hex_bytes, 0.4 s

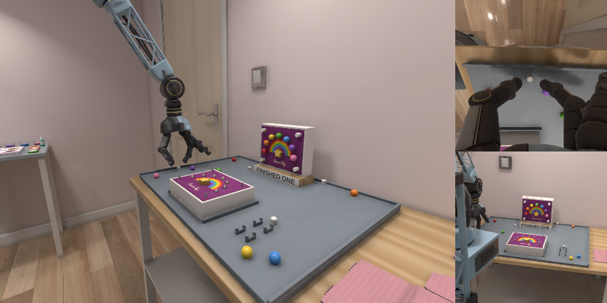R -202 219 851, 3 100 1, 81 -3 58, 35, tips 0 -30 176, 30 125 157, 0 28 178, -30 125 157. Camera 280, 0 22 98, 100 1 0

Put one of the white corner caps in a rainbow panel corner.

7EE7E8876800800801D5B8008428018008008008007CA801800800800
